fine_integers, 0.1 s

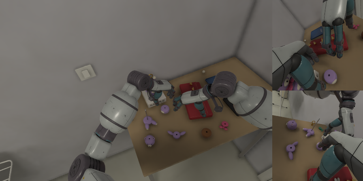R 612 143 101, 0 -1 -100, 25 97 -1, 119, tips 21 -14 152, 30 130 154, 6 130 155. L 688 279 94, 0 0 -100, -64 77 0, 69, tips 22 -13 153, 30 -103 155, 6 -103 154. Base. Camera 128 224 872, 61 22 -76, 15 -98 -16
61184,14322,10069,4012,31112,-225,11900,2133,-1359,15191,2990,12960,15360,578,13028,15451,68839,27865,9367,10686,-29515,51,6906,2165,-1341,15340,2975,-10285,15467,599,-10289,15444,0,0,0

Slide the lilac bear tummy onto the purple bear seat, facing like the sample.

61165,14309,10070,3987,31138,-160,11900,2125,-1353,15192,2996,12954,15362,572,13023,15453,68851,27860,7768,10737,-29553,127,6982,2180,-1277,15340,2970,-10317,15467,598,-10312,15448,-4,-7,-2
